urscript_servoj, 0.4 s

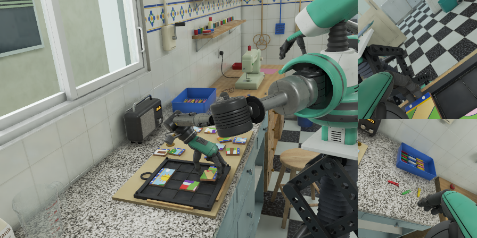R joints 93 99 -45 144 -80 91 -133, 295 -280 332, 0 -1 -100, 100 0 0, 96, tips 15 -12 123, 21 106 124, 4 106 125, -13 107 122, -28 104 102. L joints 87 80 -103 101 114 -104 -139, 285 384 47, -9 -4 -99, 93 35 -10, 51, tips 15 -13 125, 24 -79 125, 6 -79 125, -10 -42 57, -22 -41 52. Torso joints 317. Base. Camera -341 1153 638, 66 -67 -36, -73 -68 -8
servoj([1.6290, 1.7330, -0.7832, 2.5076, -1.3947, 1.5850, -2.3298]) # right
rq_move(0) # right
set_thumb([0.015, -0.012, 0.123]) # right
set_index([0.021, 0.106, 0.124]) # right
set_middle([0.004, 0.106, 0.125]) # right
set_ring([-0.013, 0.107, 0.122]) # right
set_little([-0.028, 0.104, 0.102]) # right
servoj([1.5232, 1.3893, -1.7973, 1.7553, 1.9845, -1.8152, -2.4243]) # left
rq_move(119) # left
set_thumb([0.015, -0.013, 0.125]) # left
set_index([0.024, -0.079, 0.125]) # left
set_middle([0.006, -0.079, 0.125]) # left
set_ring([-0.010, -0.042, 0.057]) # left
set_little([-0.022, -0.041, 0.052]) # left
set_torso([0.317])
set_base([0.000, 0.000, 0.0000])

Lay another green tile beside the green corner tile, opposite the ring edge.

servoj([1.5166, 1.3870, -1.7996, 1.7556, 1.9821, -1.8074, -2.4205]) # left
rq_move(158) # left
set_thumb([0.015, -0.020, 0.123]) # left
set_index([0.023, -0.076, 0.124]) # left
set_middle([0.006, -0.076, 0.124]) # left
set_ring([-0.011, -0.042, 0.057]) # left
set_little([-0.021, -0.040, 0.053]) # left
set_base([0.000, 0.000, -0.0005])
